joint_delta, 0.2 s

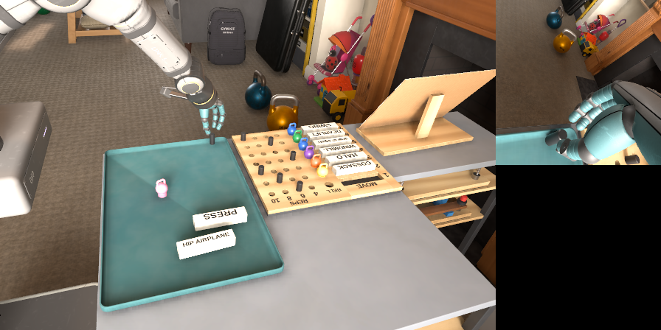R joints 7 56 27 92 14 7 -55, 550 194 55, 0 0 -100, 71 71 0, 24, tips 13 21 105, 18 57 105, 3 57 106. Torso joints 516. Base. Camera 383 -619 548, 26 76 -60, 96 -29 5

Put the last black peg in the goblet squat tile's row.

R502533503486493485491499t500502500i500499500m500499500 B500500500
